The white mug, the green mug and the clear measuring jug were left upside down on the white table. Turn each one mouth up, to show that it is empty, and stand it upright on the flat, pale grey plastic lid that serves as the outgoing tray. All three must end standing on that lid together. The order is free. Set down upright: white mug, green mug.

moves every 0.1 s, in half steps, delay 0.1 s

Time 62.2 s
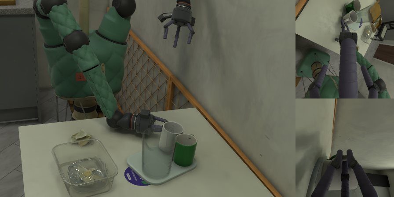C528 R538704567596493474515433573013e436637609 L537636623485579441498440420102e507534716

R497500501
R497500501
hold
hold
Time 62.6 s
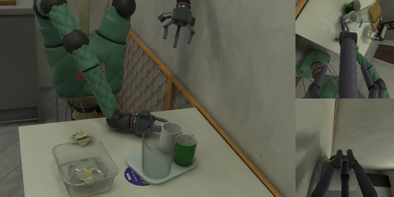C528 R538705567597494475515432572019e436637609 L537636623485579441498440420102e507534716

hold
hold
R488494504
R469490509
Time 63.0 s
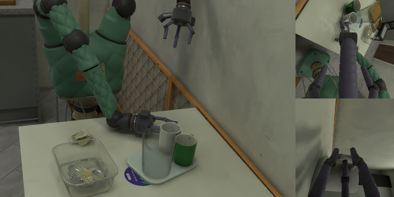C528 R538705567597495474515432572032e435637609 L537636623485579441498440420102e507534716

R445484515
R427474521500500504500
R419458522503500510500e447418477
R417434521504500519500e443376469
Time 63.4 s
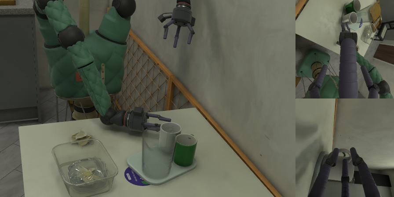C528 R530702569597496474516432571032e431632607 L537636623485579441498440420102e507534716

R422410524505500526540e441342480
R436390520507500531540
R453382516509500531540
R472396511508498524540
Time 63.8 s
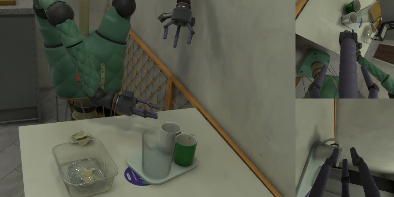C528 R518689572596510474526433569032e422609604 L537636623485579441498440420102e507534716

R484418507504498517540
R494450504503498510540
R497474501500500504540
R497488501500500500533
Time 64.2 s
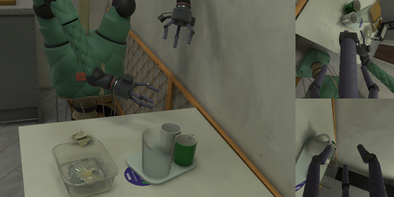C528 R515677573594521474533433567073e416590608 L537636623485579441498440420102e508534716

hold
hold
R497496501500500500500
hold
